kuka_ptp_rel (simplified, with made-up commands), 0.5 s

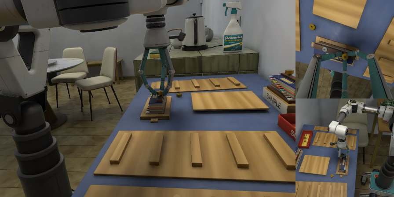R joints 97 10 -85 93 -90 95 -1, 455 120 878, 0 0 -100, -11 -99 0, 21, tips 0 -16 200, 16 8 200, -15 9 199. Torso joints 254. Camera 606 -539 1084, -27 91 -32, 96 26 -8

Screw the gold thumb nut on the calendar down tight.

PTP_REL {A1 -0.07, A2 0.01, A3 -0.03, A4 -0.02, A5 -0.05, A6 -0.05, A7 2.45}
GRIP(2.5)
SET_thumb({thumb_x 0.0, thumb_y 13.6, thumb_z -6.1})
SET_index({index_x -19.7, index_y -11.1, index_z -8.8})
SET_middle({middle_x 19.2, middle_y -10.5, middle_z -7.7})
